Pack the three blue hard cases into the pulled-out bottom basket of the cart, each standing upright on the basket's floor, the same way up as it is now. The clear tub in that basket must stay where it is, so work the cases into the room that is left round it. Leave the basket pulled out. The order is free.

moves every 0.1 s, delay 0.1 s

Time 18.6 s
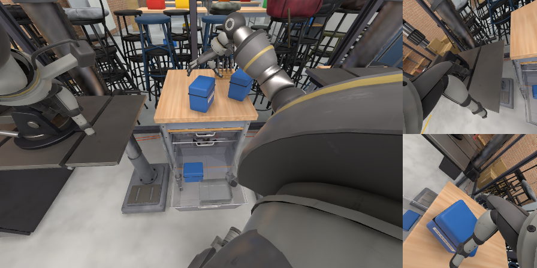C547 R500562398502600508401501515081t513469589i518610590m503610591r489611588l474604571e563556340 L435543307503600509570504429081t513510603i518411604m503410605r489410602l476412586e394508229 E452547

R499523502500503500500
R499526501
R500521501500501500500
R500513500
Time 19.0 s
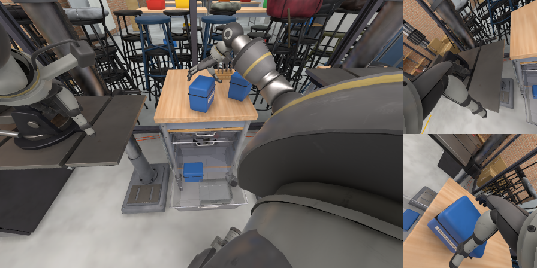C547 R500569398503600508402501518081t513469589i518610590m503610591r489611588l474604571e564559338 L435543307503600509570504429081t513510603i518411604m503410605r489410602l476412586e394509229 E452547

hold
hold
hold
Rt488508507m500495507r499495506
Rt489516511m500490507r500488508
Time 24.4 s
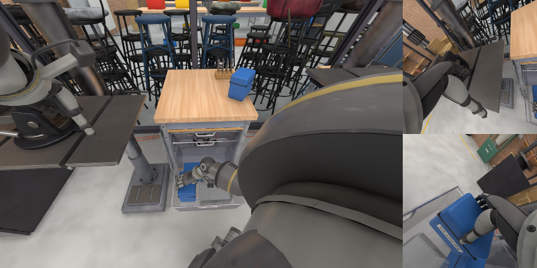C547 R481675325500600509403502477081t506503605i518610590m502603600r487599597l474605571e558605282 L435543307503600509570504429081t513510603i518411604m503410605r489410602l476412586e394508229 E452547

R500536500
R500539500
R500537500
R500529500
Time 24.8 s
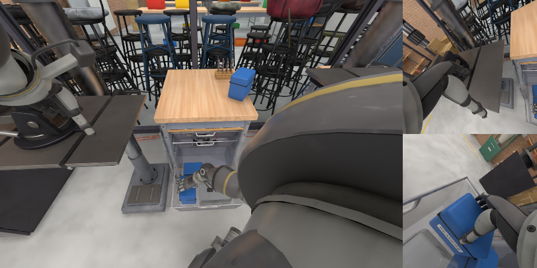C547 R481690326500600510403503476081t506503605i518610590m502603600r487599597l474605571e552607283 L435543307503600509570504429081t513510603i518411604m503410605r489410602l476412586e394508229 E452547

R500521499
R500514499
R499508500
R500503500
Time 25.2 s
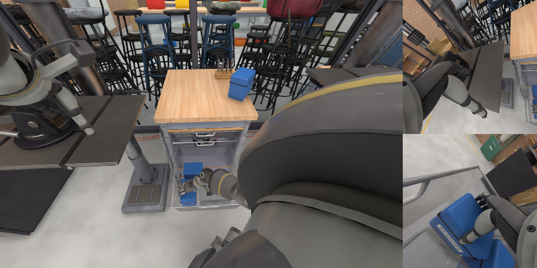C547 R481701325500600510403503476081t506503605i518610590m502603600r487599597l474605571e544607285 L435543307503600509570504429081t513510603i518411604m503410605r489410602l476412586e394508229 E452547

hold
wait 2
R500501500t498514501m501490503r501491503
Rt501500500i501500500m500500501r501500500l500501500
Rt500499500i501500500m500501500r500501500
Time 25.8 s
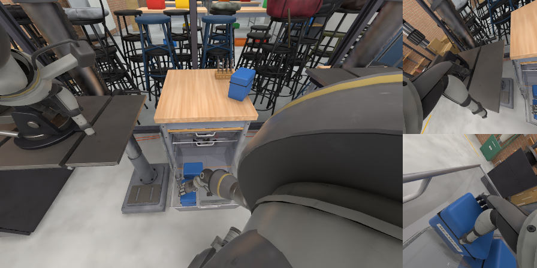C547 R481701326500599510403502476081t507503605i518610590m502603600r487599597l474605571e543608286 L435543307503600509570504429081t513510603i518411604m503410605r489410602l476412586e394509229 E452547

R500499500i500499500m500501499r500501500l500501499
R500492500t498500500i500500501r500500499l499502498
R500484501t498498499m500501498r500501499
R500475502t500488494m500504495r501506495e516499494
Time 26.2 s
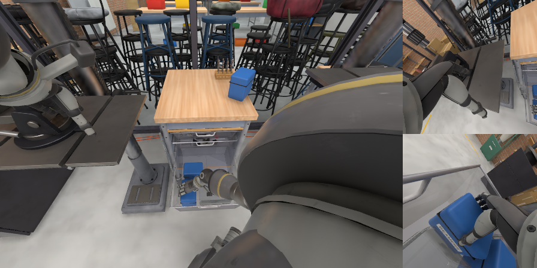C547 R481700325500599510403502476081t507501605i519610590m502604599r487601596l474606569e545607285 L435543307503600509570504429081t513510603i518411604m503410605r489410602l476412586e394509229 E452547

R499467503t504477489i499500500m501508492r501510492e519498493
R497458505t505476488r502508494l500500501e520496496
R497451509500501500500t505481490m501503496r502505496e520495500
R496449511500502500500t505489493
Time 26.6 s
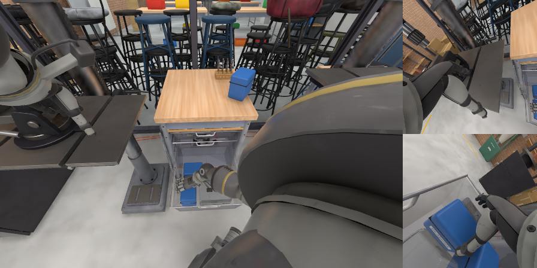C547 R481687327500599510403503476081t508481597i518610590m503611592r488610589l474606569e552607283 L435543307503600509570504429081t513510603i518411604m503410605r489410602l476412586e394508229 E452547

R495449513500503501500t502495496
R493449516499503501500t501497498
R494449517499503501500
R493450519500504502500e501496512
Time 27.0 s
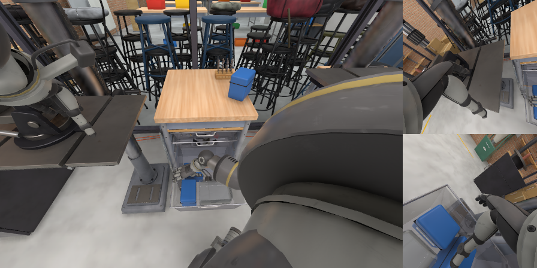C547 R479665332500599510402502479081t512470590i518610590m503611591r489611588l474606569e558604286 L435543307503600509570504429081t513510603i518411604m503410605r489410602l476412586e394509229 E452547

R494451521500504502500e498497514
R494452522499504502500e496496517
R494452524499504502500e495495520
R495452525500504503500
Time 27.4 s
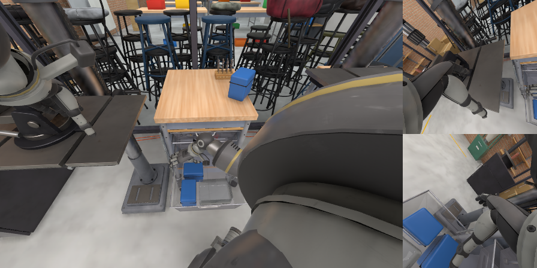C547 R476644341498599510401499485081t512469589i518610590m503611591r489611588l474606569e558603292 L435543307503600509570504429081t513510603i518411604m503410605r489410602l476412586e394509229 E452547

R497453525500505503500
R499453526500505502500
R501453526500505502500
R504454526500505502500e493489524
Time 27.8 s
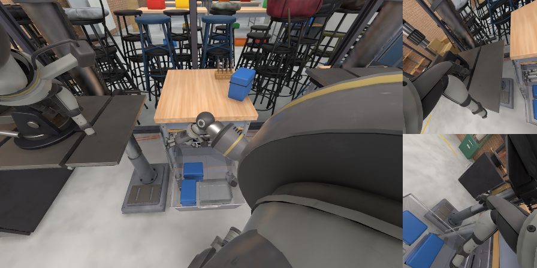C547 R474624351495599510400495492081t512469589i518610590m503611591r490611588l474606569e556599302 L435543307503600509570504429081t513510603i518411604m503410605r489410602l476412586e394509229 E452547

R508454527500506501500e494488523
R512456527499506501500
R517458528500506501500
R522461528500506500500
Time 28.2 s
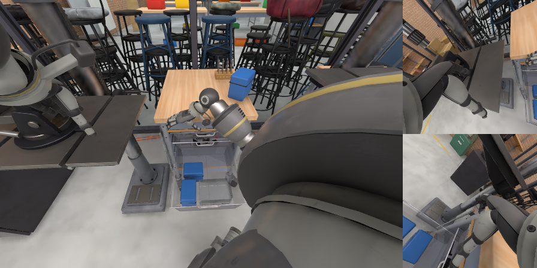C547 R477604363493599510400493500081t512469589i518610590m503611591r489611588l474606569e554594312 L435543307503600509570504429081t513510603i518411604m503410605r489410602l476412586e394509229 E452547

R525463528500506500500
R529466529500506500500
R533469529500506499500e508482516
R535472529500507499500
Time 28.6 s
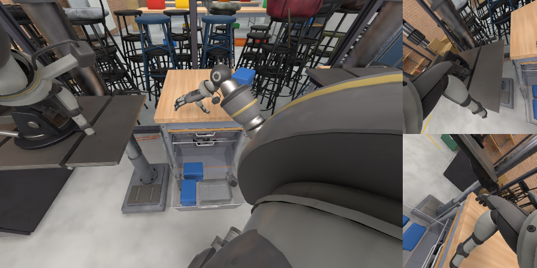C547 R488588375494599511401493509081t512469589i518610590m503611591r489611588l474606569e557586321 L435543307503600509570504429081t513510603i518411604m503410605r489410602l476412586e394509229 E452547

R536474529500507498500
R538476530500506498500
R539478531500506498500
R539480530499506498500
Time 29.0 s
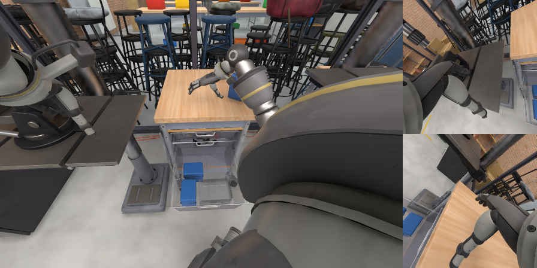C547 R503577388497599511402495518081t512469589i518610590m503611591r490611588l474606569e562578327 L435543307503600509570504429081t513510603i518411604m503410605r489410602l476412586e394509229 E452547

R539480530499506498500
R540481530500506498500
R541483530500506498500
R541485531500505497500e506473512
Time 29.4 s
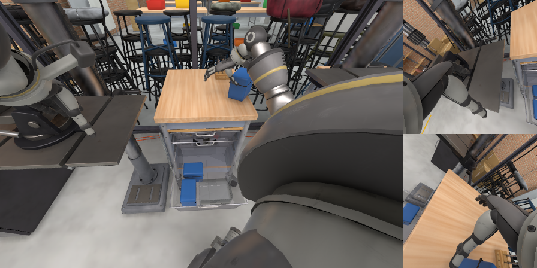C547 R520568400501600510404498527081t512469589i518610590m503611591r489611588l474606569e566567332 L435543307503600509570504429081t513510603i518411604m503410605r489410602l476412586e394509229 E452547

R541486531499504498500
R540487530499504498500
R539489529500504499500
R535493525501503499500
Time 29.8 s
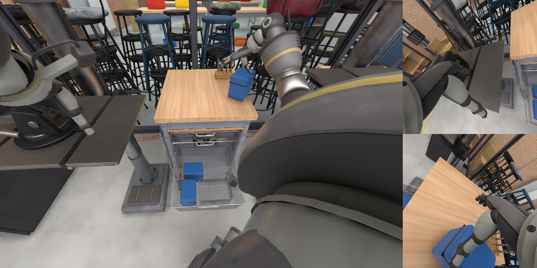C547 R538562413504600508406501533081t512469589i518610590m503611591r489611588l474606569e569555337 L435543307503600509570504429081t513510603i518411604m503410605r489410602l476412586e394509229 E452547

R529498521500503499500
R520503515
R513505510
R506504505
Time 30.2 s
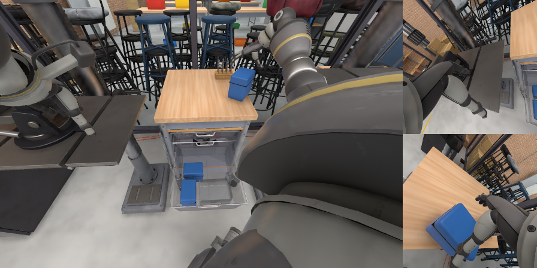C547 R550561422505600508407502537081t512469589i518610590m503611591r489611588l474606569e568544341 L435543307503600509570504429081t513510603i518411604m503410605r489410602l476412586e394509229 E452547

hold
hold
R499512499
R500524498
